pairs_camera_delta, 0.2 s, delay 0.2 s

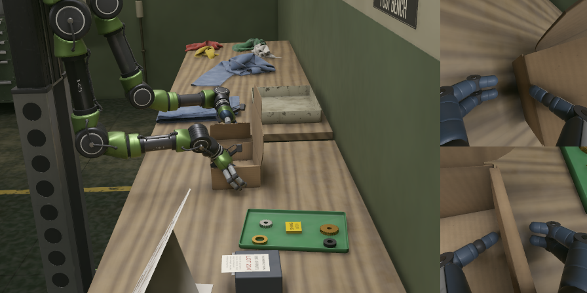R 84 136 1932, 64 77 0, -17 14 -98, 45, tips 0 -31 129, 12 31 131, -12 31 131. L 73 -27 2213, 41 85 -33, -30 -21 -93, 46, tips 0 31 129, 12 -31 131, -12 -31 131. Base. Camera 819, -5 -94 -35

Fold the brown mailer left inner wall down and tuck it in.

R: position x=+0 y=+9 z=+2 rotation rx=-0.2 ry=-0.5 rz=+0.3 grip=+13 thumb thumb_x=+0 thumb_y=-16 thumb_z=+4 index index_x=+0 index_y=+0 index_z=+0 middle middle_x=+0 middle_y=+0 middle_z=+0 | L: position x=+2 y=+21 z=-55 rotation rx=+4.3 ry=-0.9 rz=-6.1 grip=+1 thumb thumb_x=+0 thumb_y=+1 thumb_z=+0 index index_x=+0 index_y=-1 index_z=+0 middle middle_x=+0 middle_y=+0 middle_z=+0 | base forward=+0 left=+0 turn_left=+0.0
